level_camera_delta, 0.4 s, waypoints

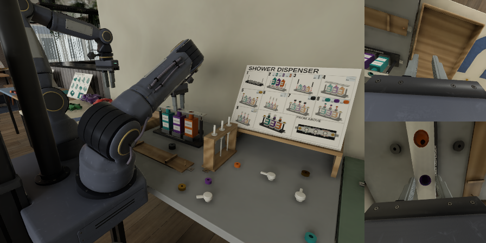R -22 281 970, 4 100 -4, -64 -1 -77, 43. L -364 163 987, 0 100 0, -88 0 48, 29. Base. Camera 444, -1 35 94, 100 2 0

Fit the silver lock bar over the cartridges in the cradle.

R500505500500500500490 L500500500 B500500500
